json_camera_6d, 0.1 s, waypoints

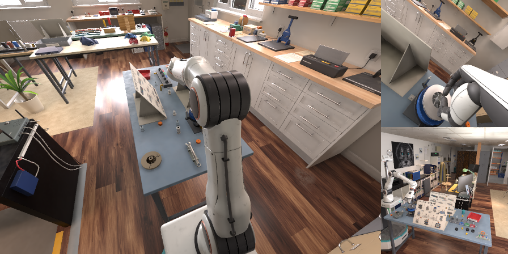R 56 -126 878, 0 70 72, 90 -32 31, 0, tips 25 53 154, 26 80 157, 10 64 89, -14 61 80, -32 59 72. Base. Head -22 45. Camera 689, 0 -71 -71
{"arm": {"position": [0.056, -0.126, 0.878], "rotation": [-0.444, -0.643, 0.624, 0.896, -0.321, 0.308], "gripper": 0.000, "thumb": [0.025, 0.053, 0.154], "index": [0.026, 0.080, 0.157], "middle": [0.010, 0.064, 0.089], "ring": [-0.014, 0.061, 0.080], "little": [-0.032, 0.059, 0.072]}, "base": [0.000, 0.000, 0.000], "head": [-0.384, 0.782]}

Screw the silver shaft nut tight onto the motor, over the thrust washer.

{"arm": {"position": [0.053, -0.123, 0.878], "rotation": [0.079, -0.708, 0.701, 0.997, 0.047, -0.066], "gripper": 0.000, "thumb": [0.025, 0.058, 0.151], "index": [0.028, 0.072, 0.153], "middle": [0.010, 0.064, 0.089], "ring": [-0.014, 0.061, 0.079], "little": [-0.031, 0.059, 0.073]}, "base": [0.000, 0.000, 0.000], "head": [-0.384, 0.782]}
